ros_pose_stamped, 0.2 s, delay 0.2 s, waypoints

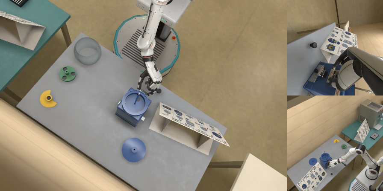R 626 254 884, 70 -1 -71, 1 100 0, 30, tips 21 30 176, 22 101 178, 9 64 89, -14 61 79, -31 60 72. Base. Camera 1108 319 2263, -31 -4 -95, -53 84 14
pose: {position: {x: 0.6257, y: 0.2544, z: 0.8842}, orientation: {x: 0.006, y: 0.926, z: -0.003, w: 0.378}}
gripper: {position: 0.0304}
thumb: {thumb_x: 0.0212, thumb_y: 0.0304, thumb_z: 0.1764}
index: {index_x: 0.0221, index_y: 0.1006, index_z: 0.1776}
middle: {middle_x: 0.0093, middle_y: 0.0637, middle_z: 0.0890}
ring: {ring_x: -0.0144, ring_y: 0.0611, ring_z: 0.0793}
little: {little_x: -0.0313, little_y: 0.0596, little_z: 0.0720}
base: {forward: 0.0000, left: 0.0000, turn_left: 0.000}

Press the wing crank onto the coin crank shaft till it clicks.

pose: {position: {x: 0.6294, y: 0.2546, z: 0.8846}, orientation: {x: 0.004, y: 0.925, z: -0.005, w: 0.381}}
gripper: {position: 0.0143}
thumb: {thumb_x: 0.0239, thumb_y: 0.0690, thumb_z: 0.1653}
index: {index_x: 0.0269, index_y: 0.0639, index_z: 0.1656}
middle: {middle_x: 0.0093, middle_y: 0.0637, middle_z: 0.0889}
ring: {ring_x: -0.0147, ring_y: 0.0615, ring_z: 0.0790}
little: {little_x: -0.0301, little_y: 0.0586, little_z: 0.0733}
base: {forward: 0.0002, left: -0.0001, turn_left: 0.000}
